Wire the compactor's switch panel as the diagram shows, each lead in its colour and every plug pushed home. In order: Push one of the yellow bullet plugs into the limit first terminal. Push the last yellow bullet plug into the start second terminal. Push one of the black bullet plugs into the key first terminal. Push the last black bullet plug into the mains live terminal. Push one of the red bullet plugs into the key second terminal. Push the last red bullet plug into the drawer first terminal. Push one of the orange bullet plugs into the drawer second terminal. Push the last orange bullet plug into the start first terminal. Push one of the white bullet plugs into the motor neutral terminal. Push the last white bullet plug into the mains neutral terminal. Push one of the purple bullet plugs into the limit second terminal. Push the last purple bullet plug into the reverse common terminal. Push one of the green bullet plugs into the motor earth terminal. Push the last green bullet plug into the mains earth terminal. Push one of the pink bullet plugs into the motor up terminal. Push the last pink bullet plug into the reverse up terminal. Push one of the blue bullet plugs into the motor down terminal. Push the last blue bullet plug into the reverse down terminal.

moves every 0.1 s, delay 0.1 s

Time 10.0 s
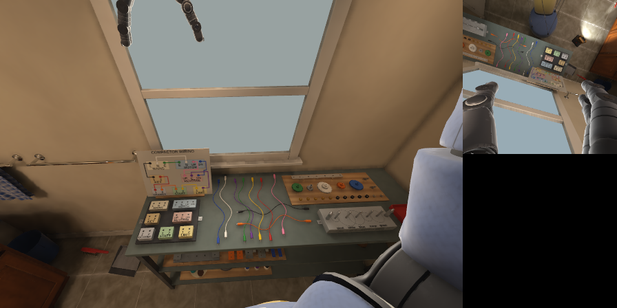C541 R456513382500600500405500469152t500408677i515590678m485590678e553430318 E482541

B511570464
B511570464
B511568466
B510565467
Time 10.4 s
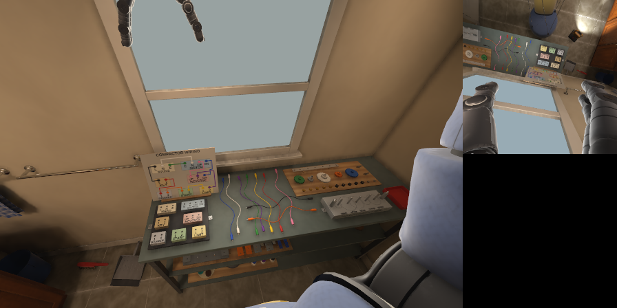C541 R457513382500600500405500469152t500408677i515590678m485590678e555430318 E482541

B509561469
B508557471
B508551474
B507545477
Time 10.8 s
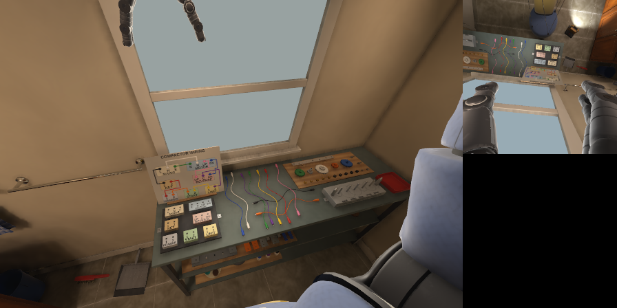C541 R458513382500600500405500469152t500408677i515590678m485590678e555430318 E482541

B505537482
B504529486
B503521490
B502513494
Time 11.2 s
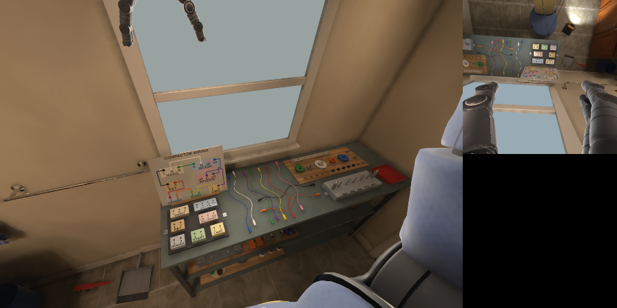C541 R458513382500600500405500469152t500408677i515590678m485590678e555430317 E482541

hold
hold
hold
hold
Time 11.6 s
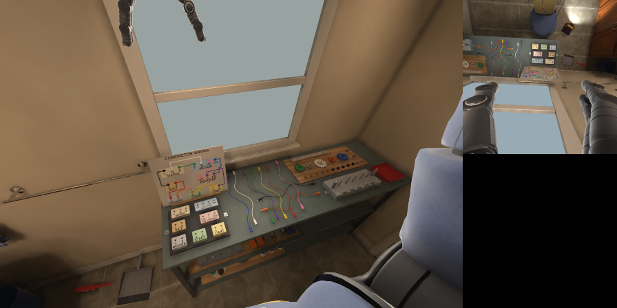C541 R457513382500600500405500469152t500408677i515590678m485590678e553430316 E482541

hold
hold
hold
hold
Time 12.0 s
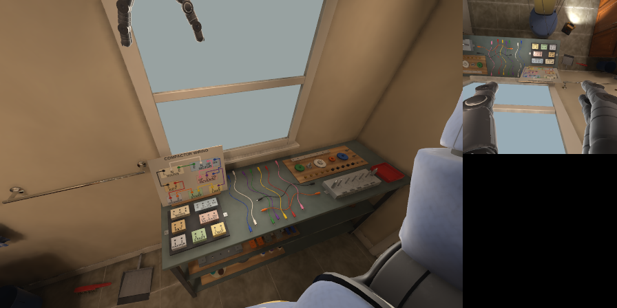C541 R457513382500600500405500469152t500408677i515590678m485590678e552430316 E482541

hold
R500499498 E500501
E499514
E497537
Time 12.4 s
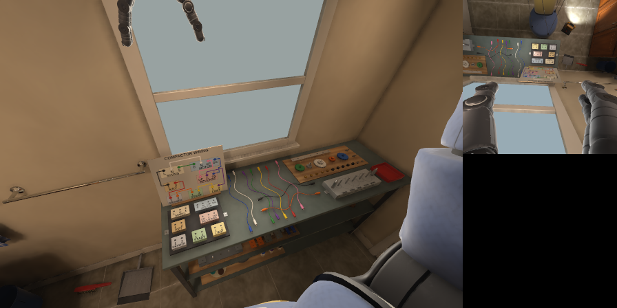C542 R457513382500600500405500469152t500408677i515590678m485590678e552430316 E482541

E495560
E494567
E495551
hold
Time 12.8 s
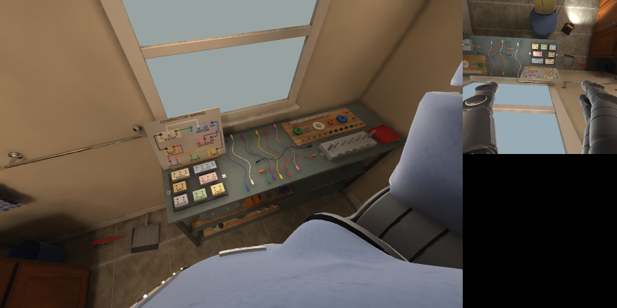C555 R454508384500600500406500467152t500408677i515590678m485590678e550425321 E481554

hold
hold
hold
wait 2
R503505499t500502500i500498500m500498500
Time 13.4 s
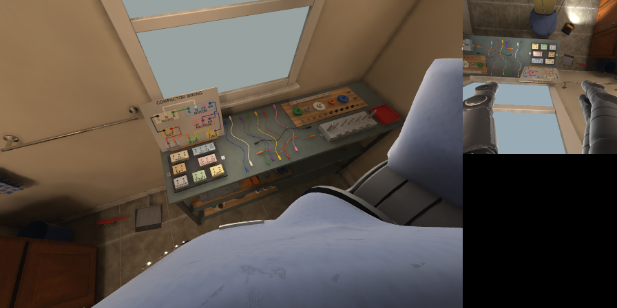C559 R452507385500600500406500466152t500408677i515590678m485590678e550424322 E481558

R508514500t500511500i500489500m500489500
R515527503500501500500t500512500i500488500m500488500
R520537505501501500500t500510499i500489499m500489499
R524546506501501500500t500508499i500490499m500490499e531519527
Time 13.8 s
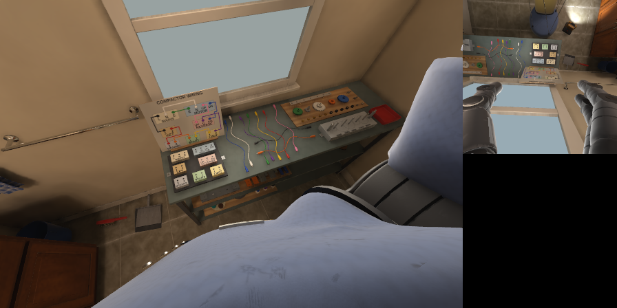C559 R456514386500600500406500467140t500418677i515580679m485580679e556427327 E481558

R526549506501502500500t500506500i500489500m500489500e531520526
R527551506t500506500i500488500m500488500e531522527
R526550506501502500500t500507500i500488500m500488500e530523527
R526551506t500507500i500488500m500488500e529524525
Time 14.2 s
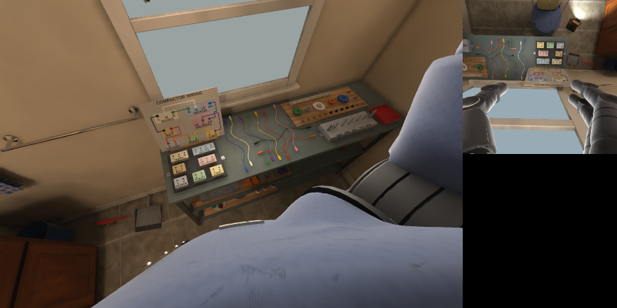C559 R467535390500600501405500469118t500427677i515567678m485567678e568435337 E481558

R527551506501501500500t500508500i500488500m500488500e528525524
R527550506501501500500t500508500i500488500m500488500e526526522
R528551506501502500500t500509500i500488496m500488496e525526521
R527550506501502500500t500509500i500488491m500488491e523526520
